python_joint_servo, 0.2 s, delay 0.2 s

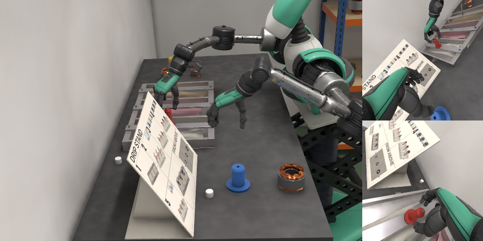R joints 112 3 -86 66 77 -63 30, 622 149 122, 2 1 -100, 79 61 2, 50, tips 15 15 124, 24 79 125, 6 79 125, -10 40 66, -22 39 59. L joints 128 103 -82 111 107 -84 -14, 419 432 197, 0 0 -100, -90 44 0, 71, tips 15 -4 125, 21 -90 126, 4 -90 126, -13 -90 122, -27 -92 108. Torso joints 149. Base. Camera 539 1632 845, 2 -89 -46, -100 1 -7
right.servo_j([1.955, 0.053, -1.506, 1.155, 1.342, -1.095, 0.517])
right.gripper.move(0.050)
right.move_thumb(0.015, 0.015, 0.124)
right.move_index(0.024, 0.079, 0.125)
right.move_middle(0.006, 0.079, 0.125)
right.move_ring(-0.010, 0.040, 0.066)
right.move_little(-0.022, 0.039, 0.059)
left.servo_j([2.228, 1.792, -1.432, 1.943, 1.859, -1.465, -0.238])
left.gripper.move(0.071)
left.move_thumb(0.015, -0.004, 0.125)
left.move_index(0.021, -0.090, 0.126)
left.move_middle(0.004, -0.090, 0.126)
left.move_ring(-0.013, -0.090, 0.122)
left.move_little(-0.027, -0.092, 0.108)
torso.move(0.149)
base.move(0.000, 0.000, 0.000)

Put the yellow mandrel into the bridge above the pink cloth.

right.servo_j([2.043, 0.131, -1.463, 1.197, 1.422, -1.186, 0.495])
right.gripper.move(0.053)
right.move_thumb(0.015, 0.013, 0.124)
right.move_index(0.024, 0.081, 0.125)
right.move_middle(0.006, 0.080, 0.125)
right.move_ring(-0.010, 0.040, 0.065)
right.move_little(-0.021, 0.039, 0.059)
left.servo_j([2.230, 1.789, -1.429, 1.944, 1.859, -1.468, -0.233])
left.gripper.move(0.070)
left.move_little(-0.027, -0.091, 0.109)
torso.move(0.148)
